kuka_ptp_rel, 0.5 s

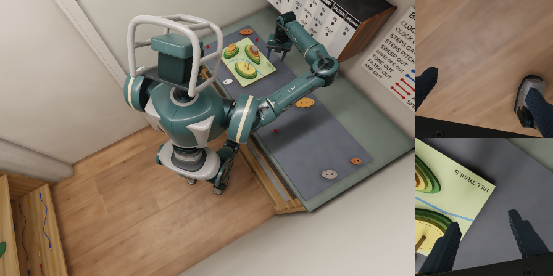R joints 107 42 -107 85 -78 85 37, 525 -244 932, 1 0 -100, 7 -100 1, 60. L joints 20 35 -114 48 -148 10 -102, 153 362 340, 0 1 -100, 0 -100 -1, 110. Torso joints 321. Base. Camera -304 -264 1773, 33 21 -92, 36 -93 -8

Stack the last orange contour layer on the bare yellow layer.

R: PTP_REL {A1 2.83, A2 23.49, A3 -4.62, A4 14.80, A5 -5.62, A6 -0.36, A7 28.63}
R: GRIP(72.3)
L: PTP_REL {A1 -0.03, A2 -0.17, A3 -0.12, A4 -0.30, A5 0.14, A6 -0.16, A7 -0.02}
